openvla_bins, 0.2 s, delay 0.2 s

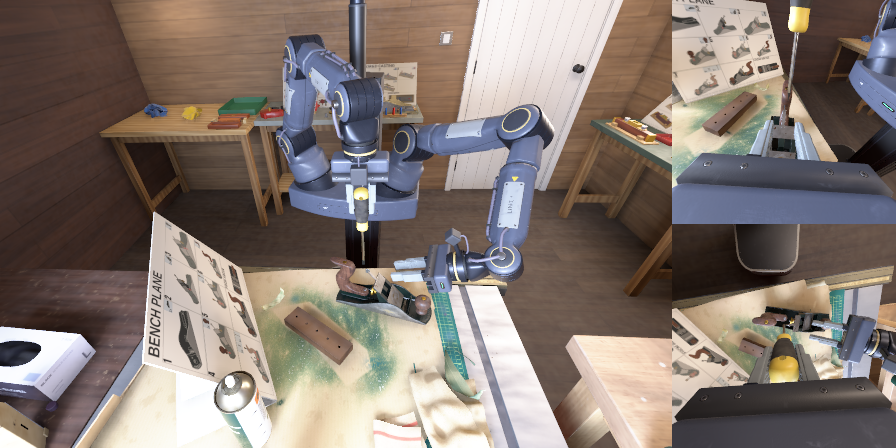R 56 -37 673, 7 81 58, 99 2 -16, 31. L 149 111 736, -85 15 50, 34 -57 75, 30. Base. Camera 670, -5 -80 -59

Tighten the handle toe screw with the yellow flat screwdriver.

130 141 137 128 128 128 1 128 128 128 128 128 128 70 128 128 128
